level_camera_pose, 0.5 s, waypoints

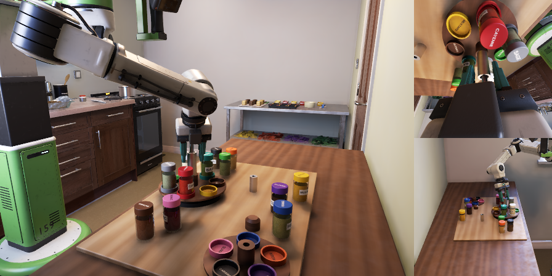R -45 251 790, -7 93 37, -98 0 -19, 42. Base. Camera 386, 0 24 97, 100 1 0
R489563447493593537402500481042 B500500500

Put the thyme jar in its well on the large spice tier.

R488545452493593537402500481042
